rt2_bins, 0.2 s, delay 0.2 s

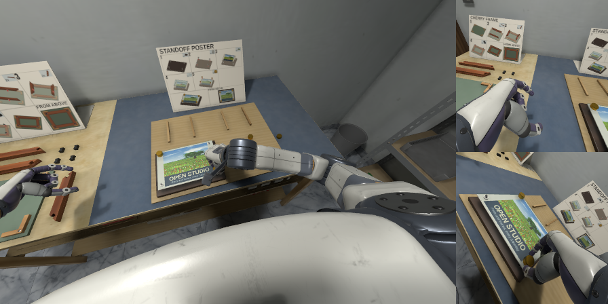R 394 -45 70, 0 -1 -100, 88 47 0, 14, tips 15 27 124, 15 65 125, 7 45 64, -10 43 57, -22 42 52. L 428 401 150, 28 -58 -77, -90 -44 0, 38, tips 11 -9 124, 21 -88 125, 5 -36 72, -9 -34 63, -20 -35 59. Base. Head -15 56. Camera 119 -18 584, 54 -14 -83, -26 -97 0

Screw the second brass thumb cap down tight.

0 128 128 128 128 128 128 234 123 132 128 133 124 128 128 128 128 128 128 129 128 128 128 128 128 128 128 128 128 156 128 128 128 128 128 128 128 128 128 128 128 128 128 128 128 128 128 128 128 128
